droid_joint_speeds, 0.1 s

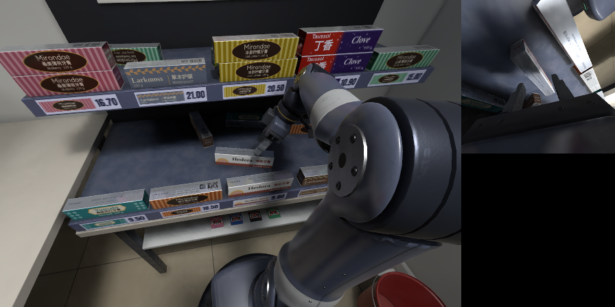R joints 19 9 91 26 82 -86, 421 -21 98, 12 42 -90, -90 44 8, 56. Torso joints 232. Base. Head -10 46. Camera 20 139 493, 69 -12 -72, -17 -99 0

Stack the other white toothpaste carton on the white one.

[0.11, 0.10, -0.04, 0.20, 0.04, -0.86, 0.49, 0.000, 0.000, 0.000, 0.00, 0.00, 0.00]
